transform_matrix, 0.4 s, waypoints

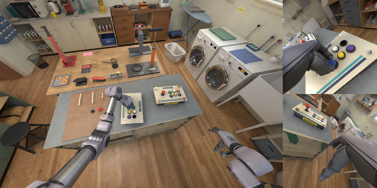R 399 -420 194, 0 0 -100, 100 0 0, 96, tips 15 -12 123, 26 105 124, 5 106 125, -16 106 122, -40 102 103. L 559 201 87, 0 0 -100, -11 99 0, 16, tips 15 -31 124, 22 -64 125, 5 -62 125, -12 -42 56, -28 -40 51. Base. Head 11 57. Camera 228 14 855, 53 11 -84, 20 -98 0
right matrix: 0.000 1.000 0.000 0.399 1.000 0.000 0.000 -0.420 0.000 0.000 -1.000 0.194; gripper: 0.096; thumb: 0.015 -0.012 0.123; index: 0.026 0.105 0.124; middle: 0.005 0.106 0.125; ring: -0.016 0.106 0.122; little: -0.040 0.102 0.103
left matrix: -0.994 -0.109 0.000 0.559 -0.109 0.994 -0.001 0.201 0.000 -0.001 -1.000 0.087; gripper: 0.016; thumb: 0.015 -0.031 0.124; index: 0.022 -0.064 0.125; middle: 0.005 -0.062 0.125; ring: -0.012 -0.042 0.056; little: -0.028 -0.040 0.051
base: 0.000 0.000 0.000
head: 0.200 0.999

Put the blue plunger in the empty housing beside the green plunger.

right matrix: 0.000 1.000 0.000 0.398 1.000 0.000 0.001 -0.421 0.001 0.000 -1.000 0.193
left matrix: -0.994 -0.109 0.000 0.559 -0.109 0.994 -0.001 0.201 0.000 -0.001 -1.000 0.082; gripper: 0.002; thumb: 0.017 -0.048 0.119; index: 0.021 -0.057 0.123; middle: 0.005 -0.054 0.122; ring: -0.011 -0.041 0.056; little: -0.027 -0.040 0.051
head: 0.197 1.000
